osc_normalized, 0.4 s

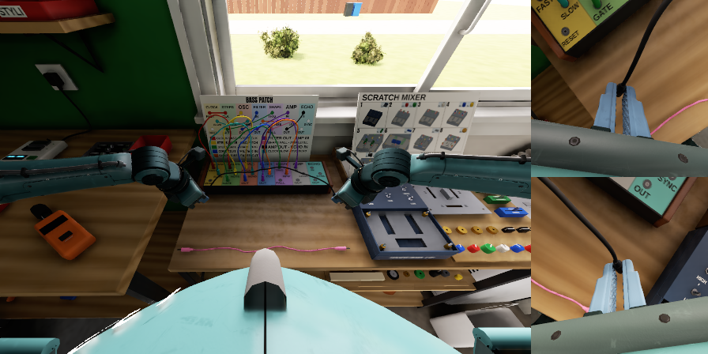R 447 -217 123, 36 13 -92, 70 -69 18, 9. L 448 188 125, 35 -17 -92, -74 -66 -16, 9. Base. Head 0 46. Camera 110 0 559, 70 0 -72, 0 -100 0

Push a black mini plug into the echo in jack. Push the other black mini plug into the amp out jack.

[0.181, -0.091, 0.068, 0.343, -0.190, -0.199, 1.00, 0.084, -0.231, 0.033, -0.257, -0.137, 0.136, 1.00, 0.000, 0.000, 0.000, 0.000, 0.000]
